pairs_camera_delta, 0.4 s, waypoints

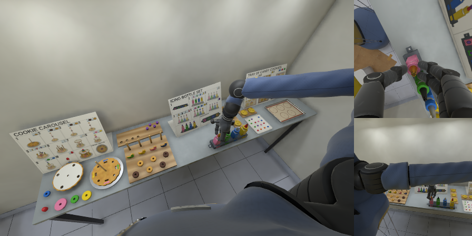R 275 113 896, -1 64 77, 10 -76 64, 23, tips 0 -24 177, 15 21 178, -15 22 177. Base. Head -15 50. Camera 884, 0 -64 -77

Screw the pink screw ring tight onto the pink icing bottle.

position x=+1 y=+0 z=+1 rotation rx=+0.1 ry=+0.4 rz=+0.3 grip=+6 thumb thumb_x=+0 thumb_y=-3 thumb_z=+0 index index_x=+0 index_y=+3 index_z=+0 middle middle_x=+0 middle_y=+4 middle_z=+0 | head pan=+0.1 tilt=+0.0
